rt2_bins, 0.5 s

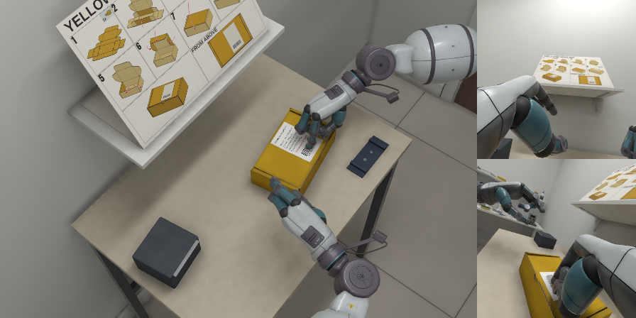R 774 -40 79, 0 48 -88, 40 80 44, 0, tips 30 55 100, 25 64 155, 8 54 93. L 703 155 183, 82 -44 -37, -55 -39 -74, 30, tips 21 -23 153, 21 -93 155, 9 -55 93. Base. Camera 323 661 1338, 38 -37 -85, -75 -66 -5

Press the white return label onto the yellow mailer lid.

0 123 127 128 128 128 128 255 128 128 128 128 128 128 128 128 128 128 128 128 128 128 128 190 128 128 128 128 128 128 128 128 128 128 128 128
